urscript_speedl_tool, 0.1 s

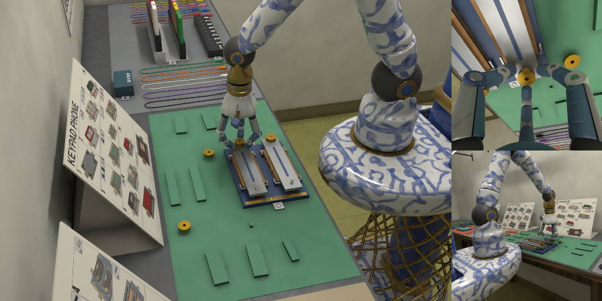R 30 714 957, 1 100 0, -80 1 60, 35, tips 0 -26 146, 22 12 146, -22 12 147. Base. Camera 768, -1 62 79, 100 1 0

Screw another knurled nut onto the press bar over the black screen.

speedl(in_tool([0.004, -0.005, 0.002, -0.06, 0.00, -2.10]), a=5)
rq_move(190)
set_thumb([0.000, 0.000, 0.000])
set_index([0.000, 0.000, 0.000])
set_middle([0.000, 0.000, 0.000])
set_base([0.000, 0.000, 0.00])
